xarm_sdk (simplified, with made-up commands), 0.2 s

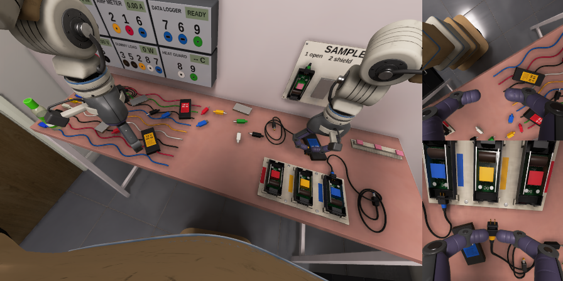R 414 -243 84, -1 -1 -100, 15 99 -1, 9, tips 0 -13 130, 0 12 131. L 288 232 206, 0 0 -100, 64 77 0, 32, tips 0 25 130, 0 -24 131. Base. Head 9 54. Camera 89 11 525, 58 9 -81, 16 -99 0
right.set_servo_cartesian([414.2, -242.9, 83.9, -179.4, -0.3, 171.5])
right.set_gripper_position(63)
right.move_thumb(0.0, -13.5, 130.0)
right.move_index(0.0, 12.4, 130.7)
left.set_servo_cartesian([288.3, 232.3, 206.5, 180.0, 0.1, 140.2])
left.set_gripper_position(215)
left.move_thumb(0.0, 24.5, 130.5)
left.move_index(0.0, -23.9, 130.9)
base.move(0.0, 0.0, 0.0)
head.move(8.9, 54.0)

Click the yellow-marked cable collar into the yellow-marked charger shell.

right.set_servo_cartesian([389.6, -254.1, 51.6, -179.9, -0.5, 170.0])
right.set_gripper_position(0)
right.move_thumb(0.0, -6.6, 125.9)
right.move_index(0.0, 1.5, 124.6)
left.set_servo_cartesian([288.5, 232.3, 206.4, 180.0, 0.1, 140.2])
left.set_gripper_position(213)
left.move_thumb(0.0, 25.1, 130.2)
left.move_index(0.0, -24.4, 130.7)
base.move(0.0, 0.1, 0.0)
